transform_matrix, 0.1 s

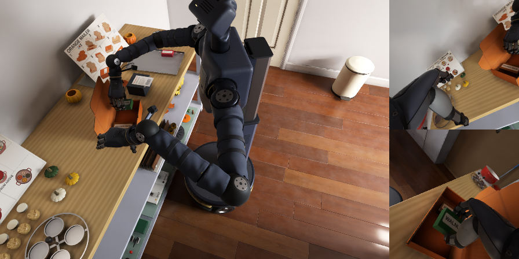R 528 -120 976, -1 0 -100, 12 99 0, 50, tips 15 13 124, 21 78 125, 4 77 126, -13 77 122, -27 77 109. L 482 290 1187, 24 -10 -97, -88 39 -26, 96, tips 15 12 123, 21 -106 124, 4 -107 125, -12 -107 122, -28 -104 102. Base. Camera 250 818 1951, -6 -59 -81, -99 14 -3
right matrix: -0.993 0.121 -0.010 0.528 0.121 0.993 0.002 -0.120 0.010 0.000 -1.000 0.976; gripper: 0.050; thumb: 0.015 0.013 0.124; index: 0.021 0.078 0.125; middle: 0.004 0.077 0.126; ring: -0.013 0.077 0.122; little: -0.027 0.077 0.109
left matrix: -0.401 -0.885 0.239 0.482 -0.916 0.387 -0.104 0.290 0.000 -0.260 -0.966 1.187; gripper: 0.096; thumb: 0.015 0.012 0.123; index: 0.021 -0.106 0.124; middle: 0.004 -0.107 0.125; ring: -0.012 -0.107 0.122; little: -0.028 -0.104 0.102
base: 0.000 0.000 0.000

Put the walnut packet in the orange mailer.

right matrix: -0.993 0.117 0.002 0.542 0.117 0.993 0.000 -0.118 -0.002 0.001 -1.000 0.976; gripper: 0.035; thumb: 0.016 0.030 0.122; index: 0.021 0.070 0.124; middle: 0.004 0.072 0.125; ring: -0.013 0.076 0.122
left matrix: -0.401 -0.884 0.238 0.481 -0.916 0.387 -0.105 0.290 0.001 -0.261 -0.965 1.187
